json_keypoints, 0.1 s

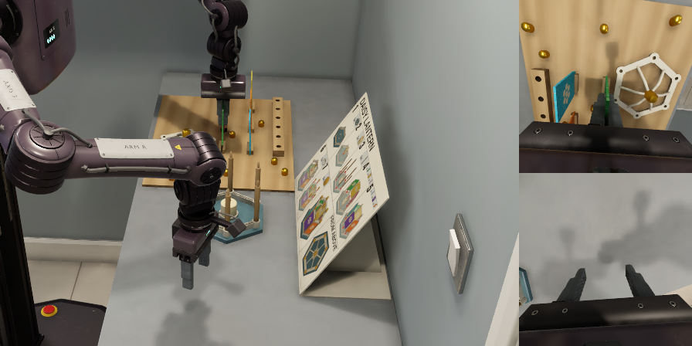R 481 -230 96, -1 0 -100, -19 -98 0, 64. L 407 343 105, 0 -1 -100, -98 -19 0, 2. Base. Camera 768 -1345 1123, -12 82 -57, 98 18 4
{"right": {"points": [482.0, -230.6, 215.7, 489.3, -189.4, 95.7, 473.1, -271.4, 95.6]}, "left": {"points": [406.0, 343.7, 224.8, 395.7, 340.9, 104.8, 417.5, 345.2, 104.9]}, "base": [0.0, 0.0, 0.000]}

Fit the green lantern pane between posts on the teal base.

{"right": {"points": [481.8, -230.7, 215.7, 489.1, -189.5, 95.7, 472.9, -271.5, 95.7]}, "left": {"points": [418.2, 316.4, 248.0, 408.8, 313.8, 128.0, 427.9, 319.7, 128.0]}}
